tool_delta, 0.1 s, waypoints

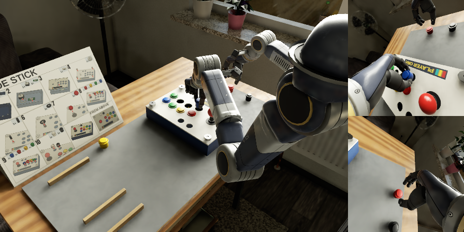R 258 639 1074, 0 100 0, -50 0 86, 45, tips 15 17 124, 24 76 125, 6 77 125, -10 40 66, -21 39 59. L 105 621 872, 0 100 0, 12 0 -99, 23, tips 15 -28 124, 24 -65 125, 6 -66 125, -10 -43 56, -22 -42 51. Base. Camera 715, 1 62 78, 100 -2 0

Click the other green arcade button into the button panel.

R500500499500500499499t500500500i500500500m500500500r500500500l500500499 L500500509499500499485t500490498i499504499m500503499r500500500l500500500 B500500499
